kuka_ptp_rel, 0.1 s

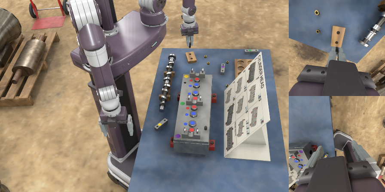R joints 33 17 38 118 1 7 18, 282 -333 231, 1 0 -100, -79 -61 0, 94. L joints 89 33 61 87 -13 -1 -121, 68 461 99, 0 0 -100, -71 -71 0, 11. Torso joints 902. Base. Camera 975 -797 1196, -53 49 -69, 75 65 -12

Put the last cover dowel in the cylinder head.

R: PTP_REL {A1 0.48, A2 0.20, A3 0.03, A4 -0.32, A5 0.86, A6 0.16, A7 -1.34}
L: PTP_REL {A1 0.05, A2 -0.85, A3 0.92, A4 -0.04, A5 0.15, A6 -0.15, A7 -0.21}
L: GRIP(0.0)
SET_base({forward -1.7, left -8.8, turn_left 0.01})
